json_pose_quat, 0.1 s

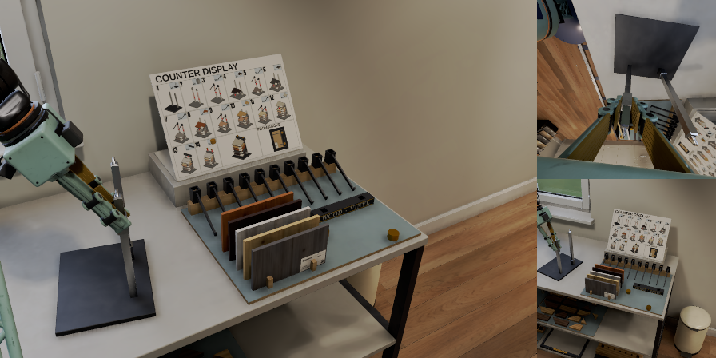R 516 -245 228, -11 -49 -86, 97 -22 1, 22. Base. Camera -311 -94 809, 73 -44 -53, -50 -86 2
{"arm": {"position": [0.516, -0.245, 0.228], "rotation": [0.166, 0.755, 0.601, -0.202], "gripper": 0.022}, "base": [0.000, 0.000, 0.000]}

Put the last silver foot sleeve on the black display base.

{"arm": {"position": [0.516, -0.245, 0.179], "rotation": [0.163, 0.756, 0.602, -0.198], "gripper": 0.009}}
